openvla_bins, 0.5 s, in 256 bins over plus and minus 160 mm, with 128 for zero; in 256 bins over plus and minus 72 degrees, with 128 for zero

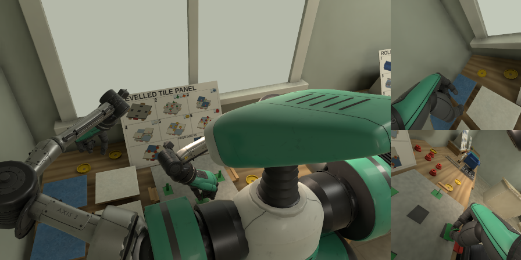R 26 215 896, 0 80 60, 95 -19 25, 0, tips 15 36 125, 17 48 125, 7 45 67, -10 41 59, -21 40 54. L -318 66 883, -1 80 60, 99 10 -13, 15, tips 15 -26 124, 15 -68 125, 6 -44 74, -10 -40 66, -21 -39 59. Base. Camera 798, 0 -80 -60

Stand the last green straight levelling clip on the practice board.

133 138 136 122 141 130 0 128 128 128 128 128 128 128 128 128 128 128 128 128 128 128 128 128 128 128 128 128 40 128 128 128 128 128 128 128 128 128 128 128 128 128 128 128 128 128 128
